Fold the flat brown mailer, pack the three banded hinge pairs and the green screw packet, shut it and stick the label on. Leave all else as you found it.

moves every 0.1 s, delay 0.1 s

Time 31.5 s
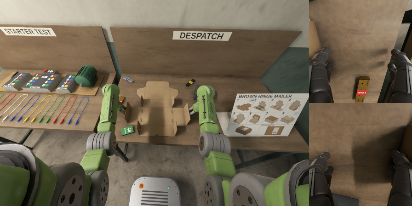C552 R576686363508600500400508501126t518426647i518573647m482573647r482426647e557618287 L430686366491600501400491502126t518574647i518427647m482427647r482574647e445622289

R497491499 L503490499
R497488499m500503499 L503488499i500497499
R496485499i500503499m500504498 L504486499m500496498
R494483500 L506483499i500496498m500495498
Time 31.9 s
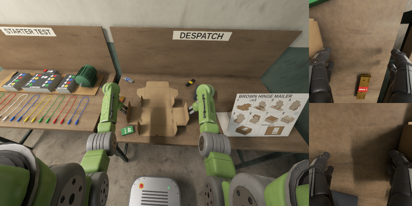C552 R575683363509600500400509501126t518426647i518572648m482572648r482426647e557617287 L431683366491600500400491502126t518574647i518429648m482429647r482574647e446621288

R491482500i500504498 L508482499i500495497m500494498
R489481500i500506497m500507497 L511481499i500494497m500493498
R487480499i500507497 L513480499i500493497
R484481499i500508497m500509497 L516481499i500492497m500492497
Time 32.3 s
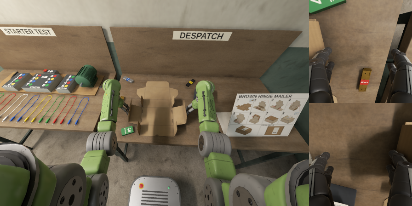C552 R572676363509600500400509501126t518426647i518570648m482570648r482426647e555614287 L434676366491600501400491502126t518574647i518430647m482429648r482574647e447619288

R482483500i500508497m500509496 L518483499i500492497m500492496
R481486500i500508497 L519486499i500492497m500492496
R481488500 L519489499
R482491499 L517491499m500494498
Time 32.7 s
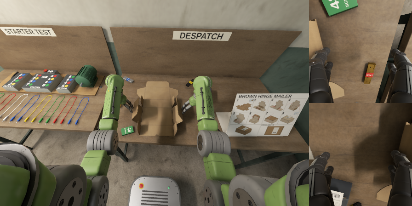C552 R566668364508600500400508501126t518426647i518575646m482575646r482426647e553611287 L441668366491600501400491502126t518574647i518425646m482425646r482574647e449615289

R484493499 L515493498m500496499
R489495499i500502499 L511494498m500498499
R495496499i500501500m500501500 L506495499i500502501
R505497499i500499500 L495497499m500501500
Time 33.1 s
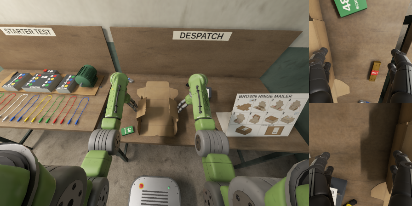C552 R559665364509600500400509501126t518426647i518578645m482578645r482426647e551609286 L447665365491600501400491502126t518574647i518422645m482422645r482574647e451614288

R515498499m500500501 L485498499i500503501
R522498499i500498500m500499501 L478498499i500503501m500501500
R524495498i500498501m500499501 L476495500m500501501
R525481498i500498501m500498500 L475481500m500501501
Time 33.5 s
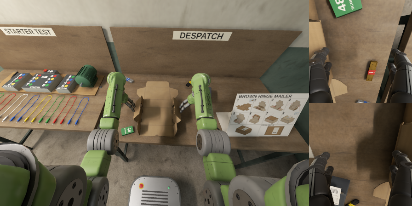C552 R564665364508600500400508501126t518426647i518576645m482577646r482426647e553609287 L442665366491600500400491502126t518574647i518425646m482424646r482574647e449614289

R524469498m500498500 L477469500m500501501
R515475498 L485476499
L494491498m500501500
Lm500501500
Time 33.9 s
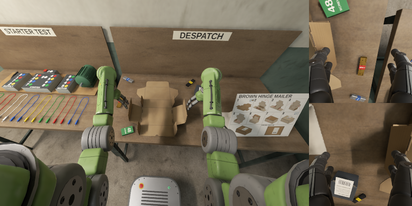C552 R573656363508600500400508501126t518426647i518575646m482574646r482426647e556605287 L433656366492600501400492502126t518574647i518426646m482425646r482574647e446609290

R500500500
hold
hold
R497489497500500501500t500506500i500494500m500494500r500505500e500501502 L503488501501490500500t500494500i500506500m500506500r500494500
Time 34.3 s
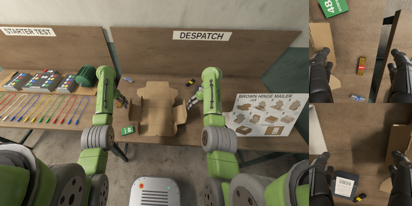C552 R573656363508600500400508501126t518426647i518574646m482574646r482426647e556605288 L433656366491600500400491502126t518574647i518426646m482426647r482574647e446609290

R492480495500500502500t500511500i500488500m500488500r500511500 L506479504502478500500t500489500i500512500m500511500r500489500
R481482491501500505500t500512500i500488500m500488500r500511500 L509482509503464499500t500488500i500512500m500512500r500488500
R471491486501500507500t500509500i500489500m500488500r500511500 L511491511503454498500t500491500i500512500m500511500r500489500
R467496483503500505500t500507500i500488500m500488500r500511500 L514495513503449498500t500494500i500512500m500511500r500489500
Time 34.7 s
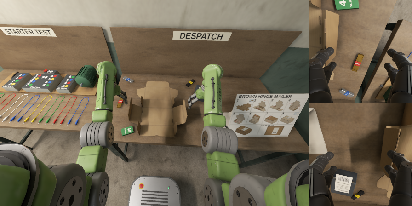C552 R569650362505600501400505501111t518436647i518564647m482563647r482436647e555604286 L436651368492600500404492471111t518564647i518437647m482436647r482564647e447604292

R466499481504500502500t500505500i500488500m500488500r500511500 L517496513503448499500t500495500i500512500m500511500r500489500
R466501479504500501500t500505500i500488500m500488500r500511500e488512475 L520497514503447499500t500495500i500512500m500511500r500489500
R467501478504500501500t500506500i500488500m500488500r500511500 L523498515503447499500t500493500i500512500m500511500r500489500
R467501478504500501500t500507500i500488500m500488500r500511500 L526499516503448499500t500492500i500512500m500511500r500489500
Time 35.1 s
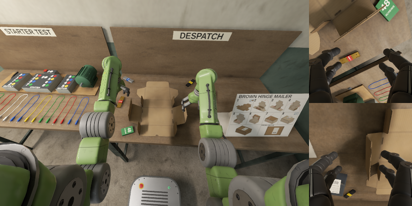C552 R555649354501600506400501502090t518444647i518550647m482550647r482448647e551607276 L443649374494600498451496413090t518556647i518450647m482449647r482551647e449595298

R467501479504500501500t500508500i500488500m500488500r500511500 L527498517503448499500t500492500i500512500m500511500r500489500
R467502478504500500500t500509500i500488500m500488500r500511500 L528499517503447500500t500491500i500512500m500512500r500488500
R468504478506500500500t500509500i500488500m500488500r500512500 L528499517502447500500t500491500i500512500m500512500r500488500
R472512477510500500500t500509500i500488500m500488500r500512500 L528501516502447499500t500491500i500512500m500512500r500488500
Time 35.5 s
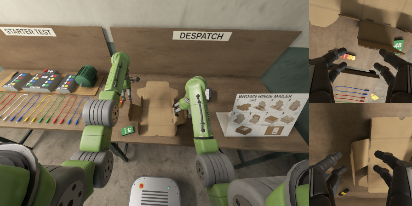C552 R541650346501599513400501502067t518453647i518537647m482536647r482461647e547610264 L454649382496600497526499403067t518547647i518464647m482462647r482538647e453587306

R480520476515500501500t500510500i500495500m500495500r500512500 L528505515502448499500t500490500i500505500m500511500r500489500
R491527477519500501500t500512500i500495500m500495500r500506500 L527516513502448500500t500488500i500505500m500506500r500494500
R500530481521500500500t500512500i500497500r500505500 L527526511502449500500t500488500m500504500r500496500
R504528485520500500500t500502499r500503499 L523533508501456500500t500496499i500507499m500507499r500493499
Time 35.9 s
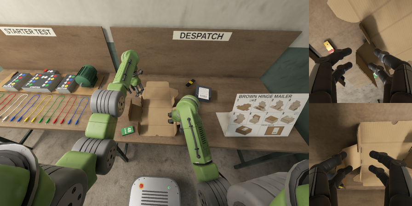C552 R532658337500594533400500502045t518466647i518527647m482526647r482474647e549620243 L466652389498600496586500449045t518534647i518474647m482474647r482526647e458584314

R504523488517500500500t500509497i500484495m500484495r500516495 L518533505501465500500t500486495i500522492m500522492r500478492
R502513493510500500500t500503500i500499500m500499500r500501500 L509521502501480500500t500496500i500501500m500500499r500500499
R500503497504499500500t500506499i500492498m500493498r500507498 Lt500489498i500510497m500510497r500490497
R499499499t500515496i500484494m500484494r500516494 L499500500t500503502i500488504m500488504r500512504
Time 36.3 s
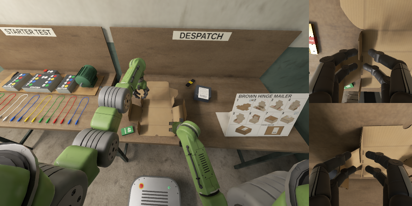C552 R534667333501584554400500502026t518475645i518517645m482517644r482483645e553626225 L473664392499600496600501498017t518521644i518488643m482488643r482512643e462586319

Rt500501500i500505501m500505501r500495501 L499500499i500492502
Rt500497502
hold
R499501500t500500502i500504502m500504502r500496502 L499501499t500498500i500501500m500501500r500499500
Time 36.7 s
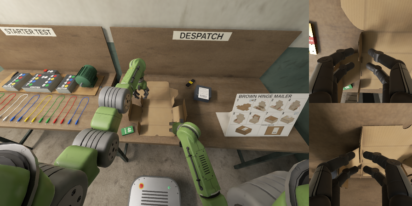C552 R534667332500584554400500501022t518479645i518517645m482517645r482483645e554626225 L473664392500600497600500498030t518523646i518478646m482478647r482523647e462586319

R497507500500501500500t500502500e500500502 L498506499t500494498i500509497m500510497r500490497e499512499
R496514500r500501500e500499502 L497512499t500498500i500502500m500502500r500498500e498519499
R497517499i500499500 L497517499t500494499i500509498m500510497r500490497
R499517499 L498516499t500501501i500497501m500497501r500503501
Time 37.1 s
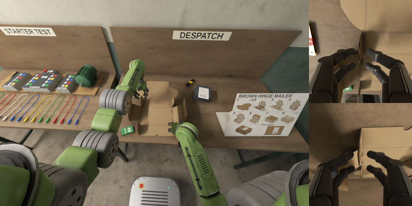C552 R533670333501584554400500502027t518479647i518522647m482522647r482479647e554625225 L473667392500600497600500498022t518520645i518482645m482482645r482518645e461590319

R500514499 L500513499i500497501m500497501
R500511499 L500510499t500503501
R500506499 L500506499
R500503499
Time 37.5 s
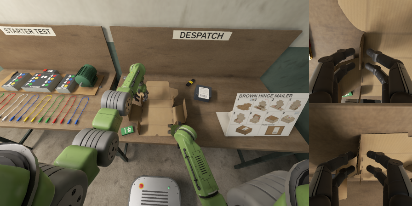C552 R533676333501584554400500502026t518479647i518521647m482521647r482479646e554626225 L473673392500600496600500498024t518520646i518480646m482480646r482520646e461592320

R500501499 L500500499
hold
hold
Ri500499500m500499500 Lm500501500
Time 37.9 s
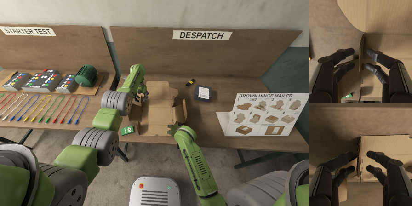C552 R533677333501584554400500502026t518479647i518521647m482521647r482479646e554626225 L473674392500600497600500498026t518521646i518479646m482479647r482521646e461593320

Rt500505500i500494500m500495500r500505500 Lt500495500i500504500m500505500r500496500
Le500505498
Rt500505500i500494500m500494500 Li500504500m500505500r500496500
Rt500505500i500494500m500494500r500505500e500506501 Lt500495500i500504500m500505500r500496500e499507498
Rt500505500i500494500m500494500r500505500 Lt500495500i500504500m500505500r500496500
